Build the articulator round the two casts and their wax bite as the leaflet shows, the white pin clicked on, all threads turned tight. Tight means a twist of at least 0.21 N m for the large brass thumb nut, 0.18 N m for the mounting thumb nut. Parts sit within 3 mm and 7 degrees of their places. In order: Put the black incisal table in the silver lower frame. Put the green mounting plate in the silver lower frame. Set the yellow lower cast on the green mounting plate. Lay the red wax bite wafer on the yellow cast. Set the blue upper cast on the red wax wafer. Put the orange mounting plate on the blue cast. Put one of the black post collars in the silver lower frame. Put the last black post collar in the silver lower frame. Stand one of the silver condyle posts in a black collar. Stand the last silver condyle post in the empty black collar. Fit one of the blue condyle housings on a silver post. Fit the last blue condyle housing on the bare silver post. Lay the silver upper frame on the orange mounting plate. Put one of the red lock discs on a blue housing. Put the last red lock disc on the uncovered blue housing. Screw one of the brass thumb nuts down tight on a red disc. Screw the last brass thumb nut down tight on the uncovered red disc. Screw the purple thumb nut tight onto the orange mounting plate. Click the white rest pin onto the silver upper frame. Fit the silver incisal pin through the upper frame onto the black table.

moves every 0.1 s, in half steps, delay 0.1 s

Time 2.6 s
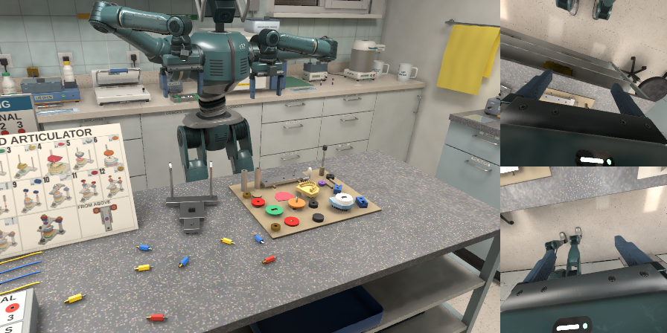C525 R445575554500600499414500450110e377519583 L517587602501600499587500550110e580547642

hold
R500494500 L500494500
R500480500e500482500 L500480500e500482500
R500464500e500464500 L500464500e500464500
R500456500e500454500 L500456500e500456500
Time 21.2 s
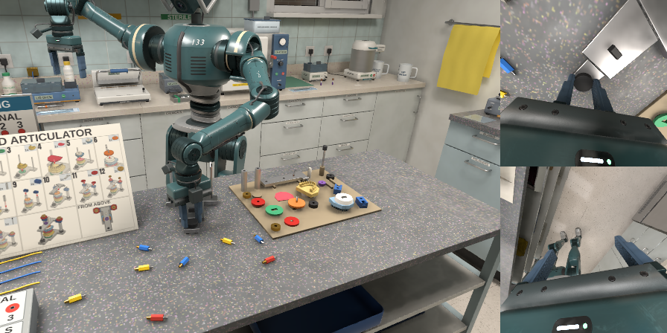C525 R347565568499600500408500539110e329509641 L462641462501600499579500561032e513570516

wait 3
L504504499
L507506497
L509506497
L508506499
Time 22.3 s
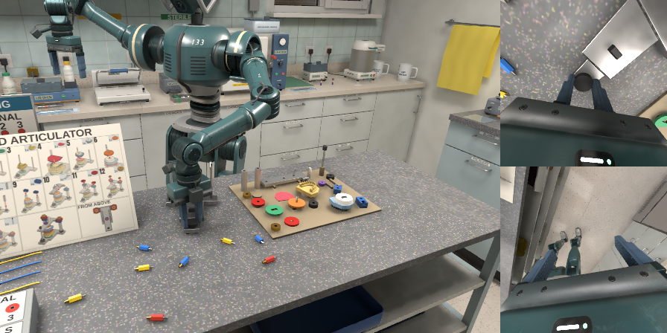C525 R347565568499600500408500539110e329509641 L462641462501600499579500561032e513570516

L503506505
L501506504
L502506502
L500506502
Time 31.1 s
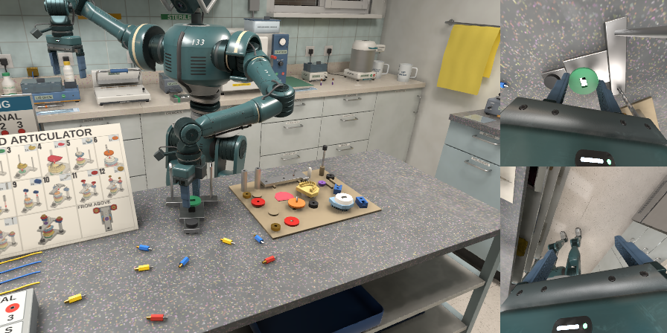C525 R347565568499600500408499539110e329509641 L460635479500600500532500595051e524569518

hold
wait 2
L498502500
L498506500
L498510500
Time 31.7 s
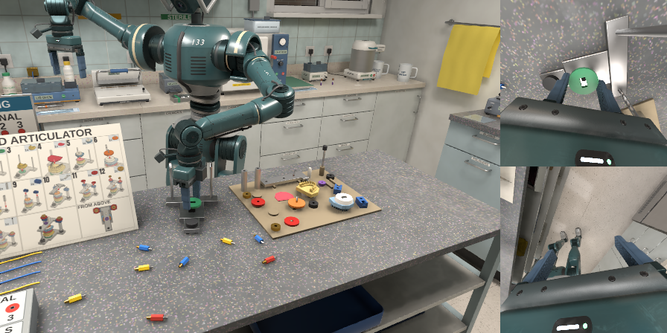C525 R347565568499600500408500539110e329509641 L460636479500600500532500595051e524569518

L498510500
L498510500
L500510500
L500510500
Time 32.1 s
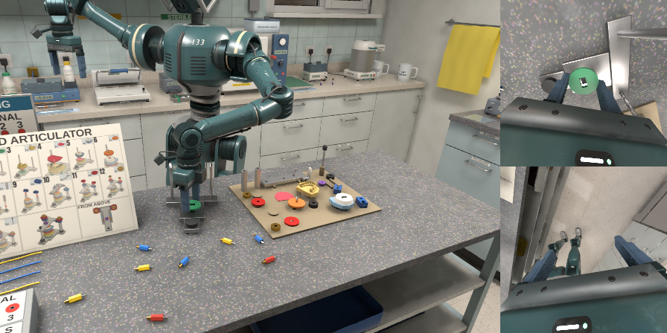C525 R347565568499600500408500539110e329509641 L460638479500600500532500595051e523570518

L500510500
L500510502
L500510502
L500512500
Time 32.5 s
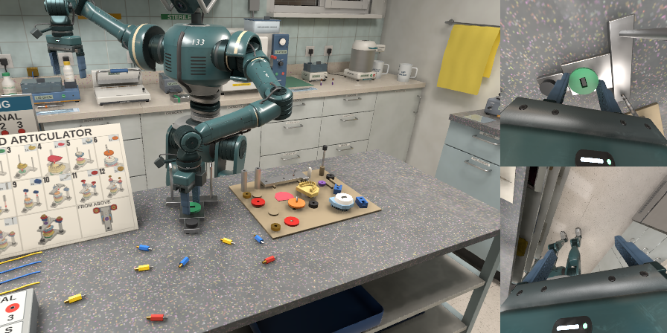C525 R347565568499600500408500539110e329509641 L460640479500600500532500595051e523571518

L500510500
L500508500
hold
hold
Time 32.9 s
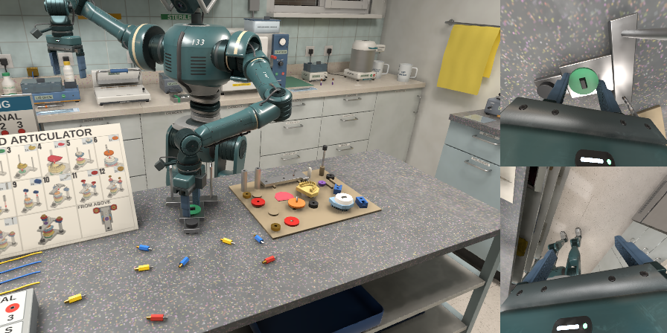C525 R347565568499600500408500539110e329509641 L460642479500600500532500595051e522572519

L500500500500500500513
hold
hold
hold
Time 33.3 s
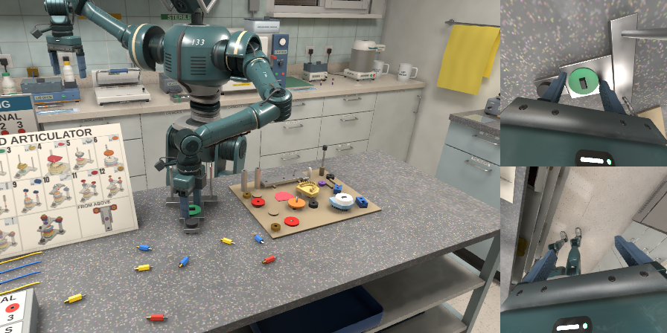C525 R347565568499600500408500539110e329509641 L460642479500600500532500595064e522572519

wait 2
L500462500
L502422500e515462494
L510392502500492500500e525450496
L519384507500482500512e532452501
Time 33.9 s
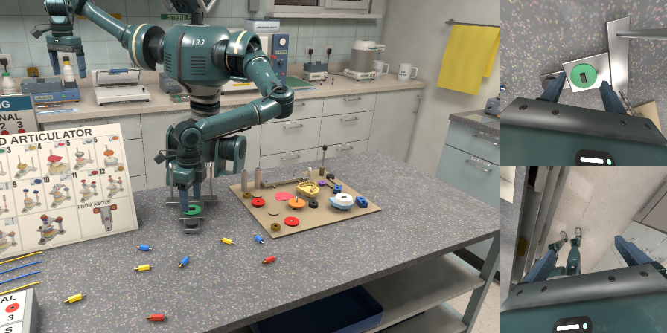C525 R347565568499600500408499539110e329509641 L460634479500600500532500595064e524568518

L534382513500470500500e545452509
L548392518500460500500
L561416522500450500500
L571444527500442498500
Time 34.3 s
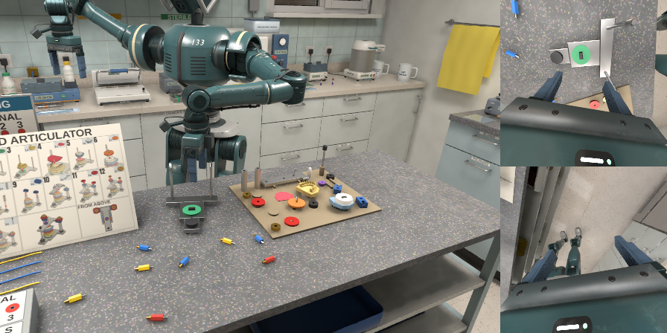C525 R347565568499600500408500539110e329509641 L467610482499600499513501599076e533558520

L584476533502430498500
L597502537500420500500
L605518539500414500500
L609524541500412498500
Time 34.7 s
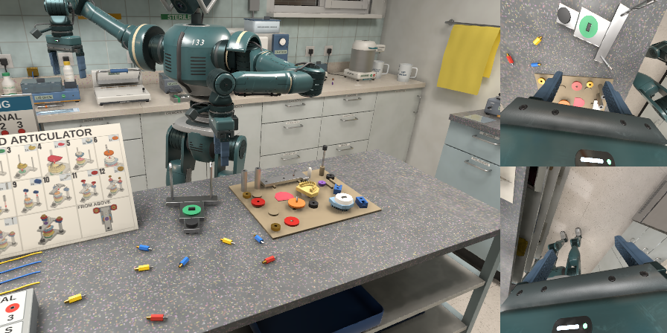C525 R347565568499600500408500539110e329509641 L484604489500600499464501593076e549555529

L609526541500410498500
L609526541500412500500
L609524541500412500500
L611524544500410500500
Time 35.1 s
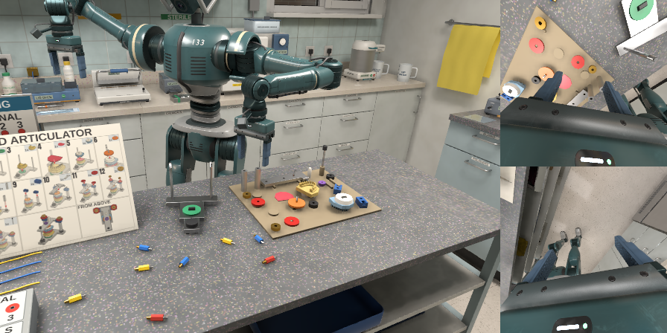C525 R347565568499600500408500539110e329509641 L507609497500600499415500552076e565552547

L609526543500410498500
L609526541500410498500e533476586
L607524541500414500500e522476580
L599524538500418500500e517478573
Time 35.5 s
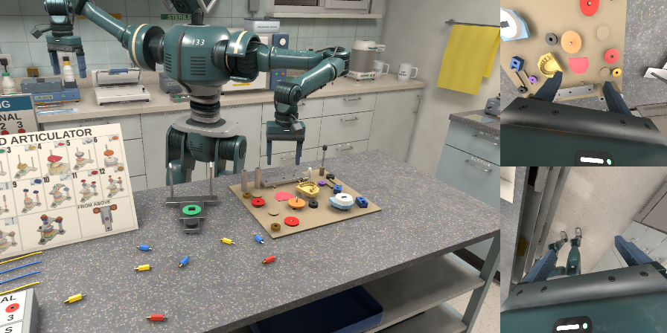C525 R347565568499600500408500539110e329509641 L531615506500600500401500488076e574546566

L586530534500430500500
L567538525500446500500
L544554517500466498500
L523564508500482498500
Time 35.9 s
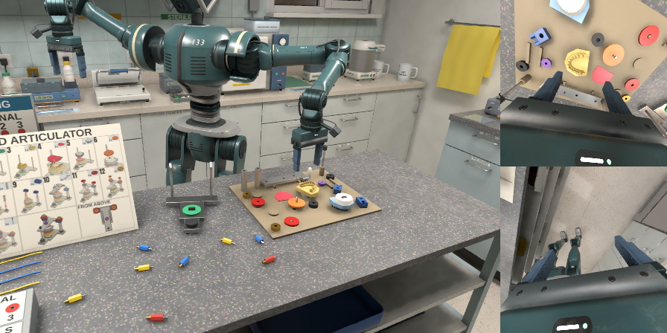C525 R347565568499600500408500539110e329509641 L549621513499600500419499441076e577542579

L508556503
L502540500
L500522500
hold
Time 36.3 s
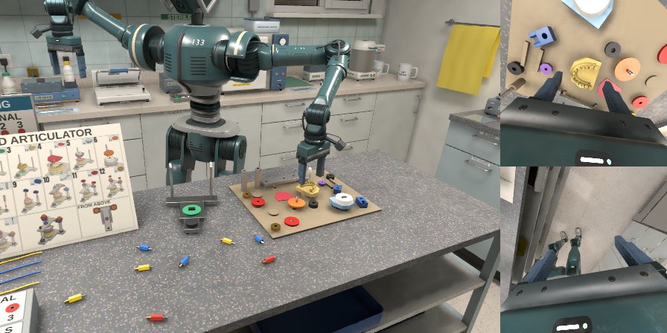C525 R347565568499600500408500539110e329509641 L552633514500600500425500434076e576542576

hold
L500498500
hold
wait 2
L500520500500498500500
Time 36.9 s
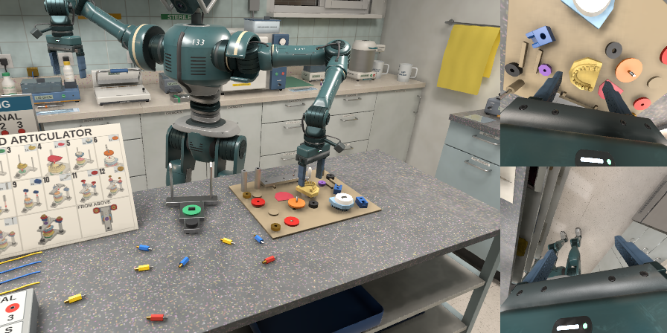C525 R347565568499600500408499539110e329509641 L552634514500600500424500434076e576542575

L502538500
L502544500
L500536500
L500522500
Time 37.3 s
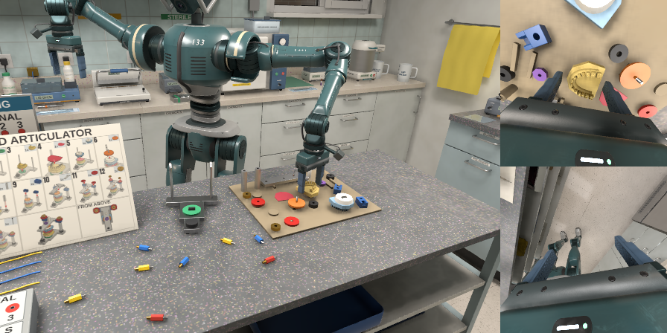C525 R347565568499600500408499539110e329509641 L552641514500600500425500434076e576543572

hold
hold
hold
L500498500500500500479
hold
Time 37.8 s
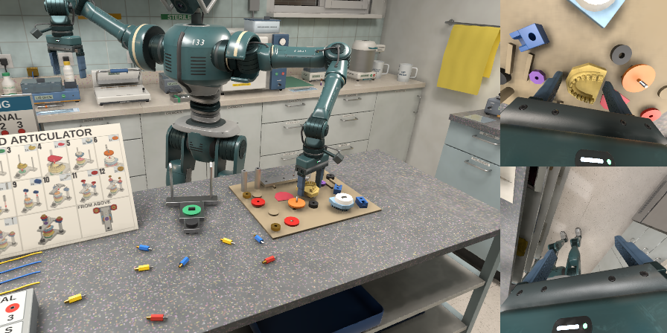C525 R347565568499600500408500539110e329509641 L552643514500600500425500434076e575544571

L500500500
hold
hold
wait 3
L498464498
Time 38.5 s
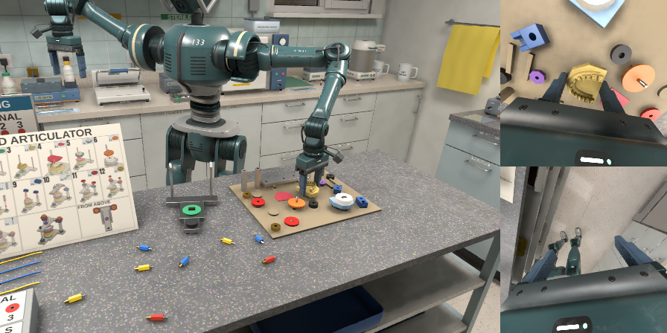C525 R347565568499600500408500539110e329509641 L552643514500600500425500434060e575544571

L492430497500504500500e507492533
L475422492500516500500
L454436483500532500500
L424454470500552500500
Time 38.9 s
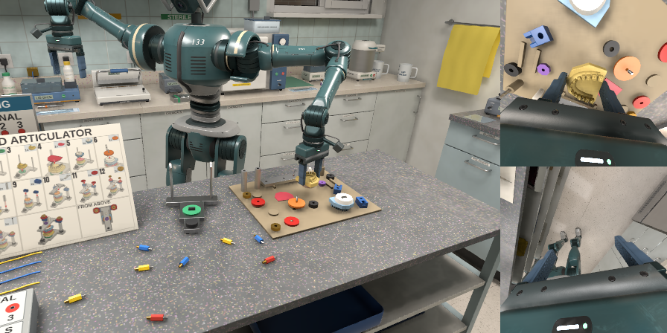C525 R347565568499600500408499539110e329509641 L550631513500600499422500438060e576543575

L397468460500568500500
L380476453500580500500
L374476452500584500500
L374474452500584502500
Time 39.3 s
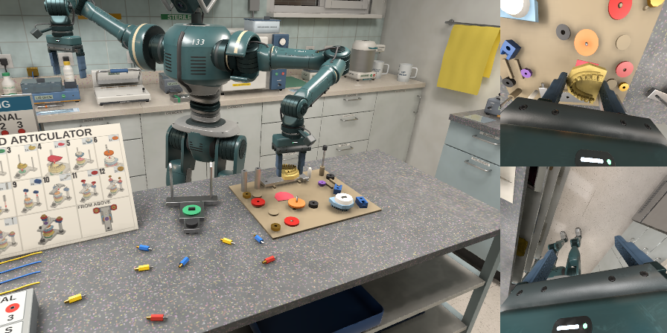C525 R347565568499600500408499539110e329509641 L530623505501600499402500480060e573547564

L374474450500584502500
L374476450500584500500
L374476452500584500500
L374476452500584502500e415516410
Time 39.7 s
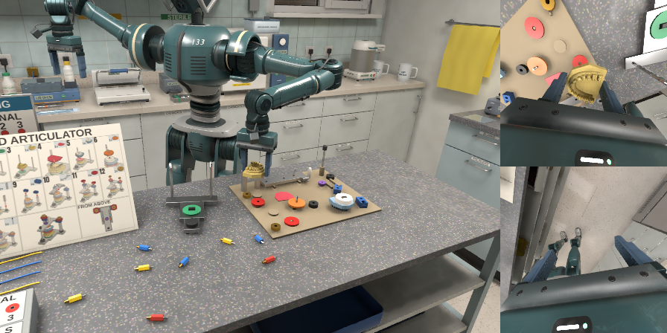C525 R347565568499600500408499539110e329509641 L503618495500600499409501541060e562554543

L374478452500584502500e408510417
L378490455498582502500e402508426
L385504458498578502500
L405526463498566500500
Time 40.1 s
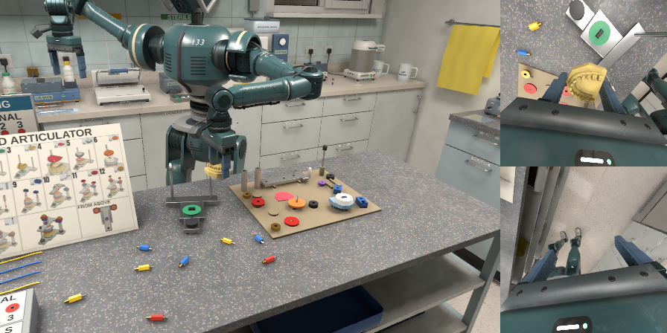C525 R347565568499600500408499539110e329509641 L477614486499600499449501586060e542557525

L429544473500548500500
L458566483500530500500
L481574491498514502500
L496566499
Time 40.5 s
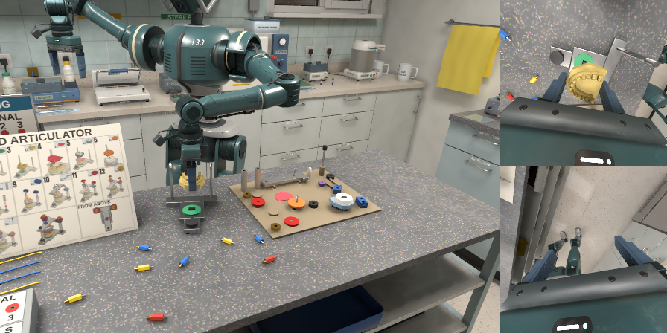C525 R347565568499600500408499539110e329509641 L460622479499600499485501599060e526561517

L502546500500500500500
L502524500500500500500
hold
L502500500
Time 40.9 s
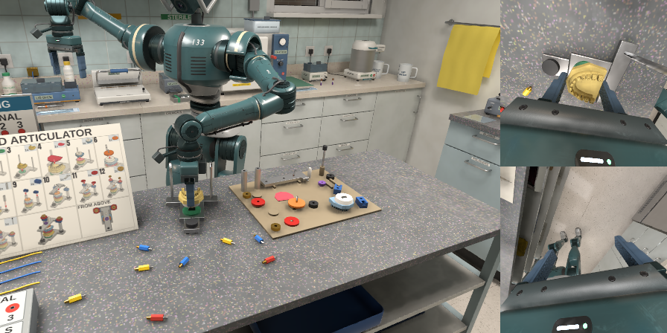C525 R347565568499600500408499539110e329509641 L460632479499600499487501599060e525566518

hold
hold
hold
L500502500
L500506500
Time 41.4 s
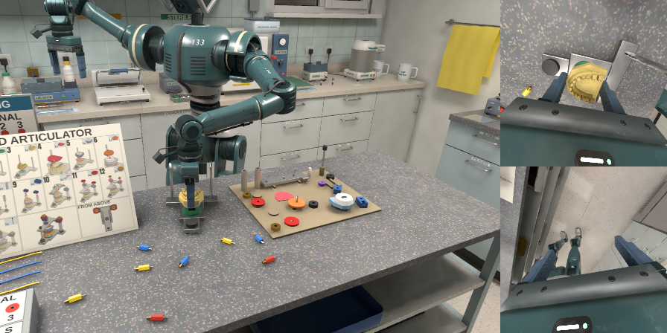C525 R347565568499600500408500539110e329509641 L460633479499600498487502599060e525566518

L500508500
L500510500
L500510500
L500510500
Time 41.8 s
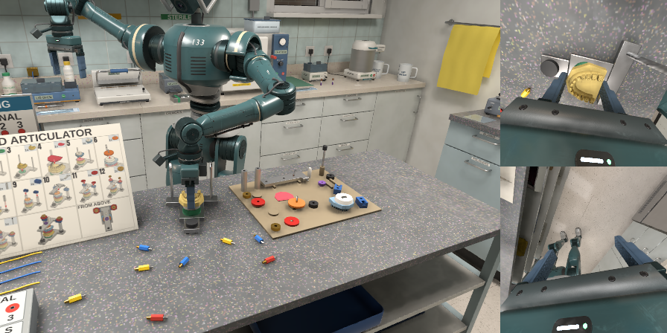C525 R347565568499600500408500539110e329509641 L460635479499600498486502599060e525566518

L500510500
L500510500
L500508500
L500508500
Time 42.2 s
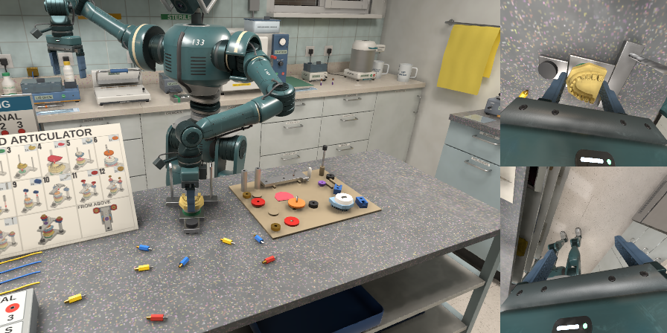C525 R347565568499600500408500539110e329509641 L460637479499600498487502599060e524568518

L500506500
L500504500
hold
L500502500500502500500
hold
